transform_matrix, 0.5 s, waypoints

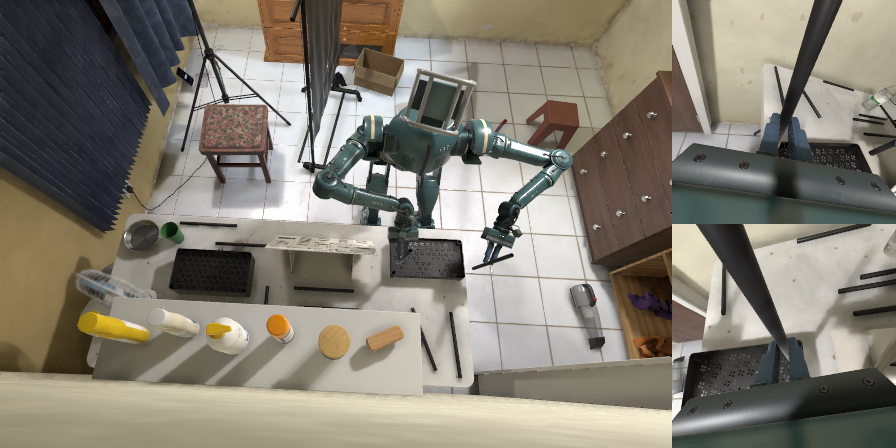R 497 -80 175, 67 7 -74, 8 -100 -3, 13. L 510 252 196, 84 -30 -45, -24 -95 19, 13. Base. Camera 963 -350 1582, -39 1 -92, -3 100 2
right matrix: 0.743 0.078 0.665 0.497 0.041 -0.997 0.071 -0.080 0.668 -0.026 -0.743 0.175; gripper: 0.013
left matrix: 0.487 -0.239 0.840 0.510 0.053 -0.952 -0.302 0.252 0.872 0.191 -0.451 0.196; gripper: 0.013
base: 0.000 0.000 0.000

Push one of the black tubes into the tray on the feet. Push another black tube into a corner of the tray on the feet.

right matrix: 0.645 0.141 0.751 0.517 0.090 -0.990 0.108 -0.091 0.759 -0.002 -0.651 0.153; gripper: 0.000
left matrix: 0.382 -0.445 0.810 0.521 -0.175 -0.896 -0.409 0.202 0.907 0.015 -0.420 0.184; gripper: 0.000
